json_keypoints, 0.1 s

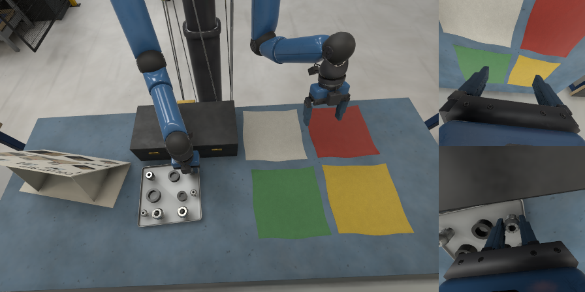R 513 -92 38, 0 0 -100, 0 100 0, 32. L 445 382 228, 32 11 -94, -2 99 11, 94. Base. Camera 806 29 788, -46 0 -89, 8 100 -4
{"right": {"points": [512.9, -92.9, 157.9, 512.8, -118.4, 37.8, 513.1, -66.3, 38.0]}, "left": {"points": [406.6, 368.5, 340.4, 444.4, 438.9, 234.2, 446.6, 325.7, 221.2]}, "base": [0.0, 0.0, 0.000]}

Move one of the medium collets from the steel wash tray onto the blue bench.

{"right": {"points": [513.0, -93.8, 183.9, 513.1, -114.5, 63.8, 513.4, -72.3, 64.0]}, "left": {"points": [406.6, 368.5, 340.5, 444.3, 438.9, 234.3, 446.5, 325.7, 221.2]}}
